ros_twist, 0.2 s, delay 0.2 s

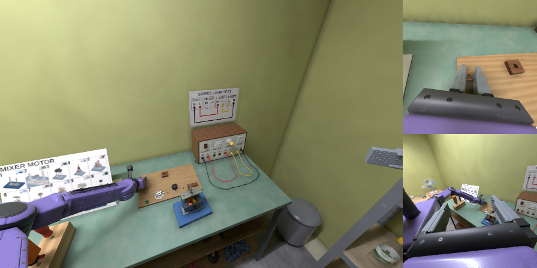R 321 -211 1365, 20 98 -7, 98 -20 1, 94. L 641 495 852, 79 21 -57, 26 -97 0, 21. Base. Camera 138 19 1509, 85 19 -50, 22 -98 0

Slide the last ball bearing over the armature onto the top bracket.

right_twist: {linear: {x: 0.000, y: 0.000, z: 0.000}, angular: {x: 0.00, y: 0.00, z: 0.00}}
right_gripper: {position: 0.094}
left_twist: {linear: {x: -0.010, y: -0.028, z: 0.092}, angular: {x: 0.00, y: 0.00, z: 0.00}}
left_gripper: {position: 0.000}
cmd_vel: {linear: {x: 0.000, y: 0.000}, angular: {z: 0.00}}
